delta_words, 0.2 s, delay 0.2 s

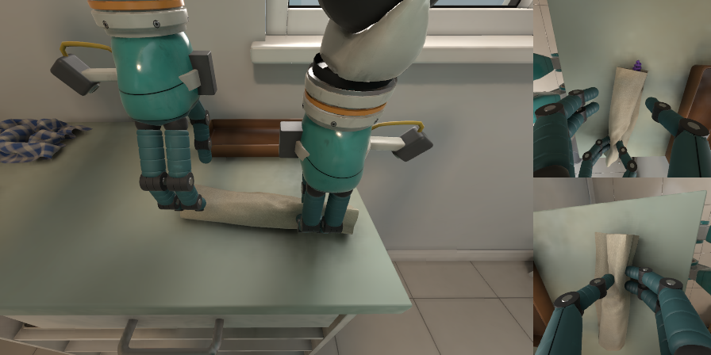R 58 212 170, 1 99 12, -2 12 -99, 13, tips 0 -19 146, 12 12 146, -12 11 146. L -87 164 188, 0 100 4, 1 -4 100, 65, tips 0 42 146, 12 -40 147, -12 -40 147. Base. Head 0 42. Camera 1049, 0 67 74, 100 0 0

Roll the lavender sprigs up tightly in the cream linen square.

R right 0 tipaway 0 close 7t500500500i500492500m500493500 L right 0 open 1t500500500i500500500m500500500 B500500500
